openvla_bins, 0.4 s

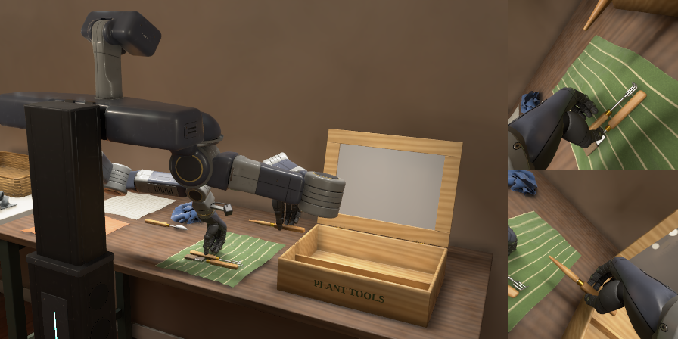R 83 167 1612, -2 97 25, 33 -23 92, 12, tips 15 32 124, 21 60 125, 4 58 125, -13 56 122, -27 56 109. L -138 259 1697, -24 96 14, -55 -1 -84, 29, tips 15 -25 124, 21 -68 125, 4 -69 125, -12 -69 122, -28 -71 109. Base. Camera 1538, 2 -97 -25

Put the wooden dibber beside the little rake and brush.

128 128 128 128 128 128 0 128 128 128 128 128 128 128 128 128 128 128 128 128 128 128 115 87 136 131 125 124 88 128 128 128 128 128 128 128 128 128 128 128 128 128 128 128 128 128 128
